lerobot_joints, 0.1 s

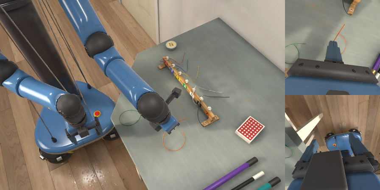R joints -36 31 68 0 -99 36, 515 99 806, 0 0 -100, 0 -100 0, 94. L joints 10 44 56 -20 -101 -90, 650 393 881, -8 33 -94, 97 24 0, 0. Torso joints 644. Camera 1013 194 1676, -55 17 -82, 40 91 -8
{"right_j1.pos": -35.9, "right_j2.pos": 30.8, "right_j3.pos": 68.4, "right_j4.pos": 0.0, "right_j5.pos": -99.2, "right_j6.pos": 35.9, "right_grip.pos": 100, "left_j1.pos": 9.9, "left_j2.pos": 43.9, "left_j3.pos": 56.1, "left_j4.pos": -20.5, "left_j5.pos": -100.7, "left_j6.pos": -89.9, "left_grip.pos": 0, "t1.pos": 643.5}

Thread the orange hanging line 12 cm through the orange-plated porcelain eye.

{"right_j1.pos": -36.0, "right_j2.pos": 30.8, "right_j3.pos": 68.4, "right_j4.pos": 0.0, "right_j5.pos": -99.2, "right_j6.pos": 36.0, "right_grip.pos": 100, "left_j1.pos": 12.0, "left_j2.pos": 45.5, "left_j3.pos": 52.5, "left_j4.pos": -20.3, "left_j5.pos": -98.8, "left_j6.pos": -89.3, "left_grip.pos": 0, "t1.pos": 643.5}
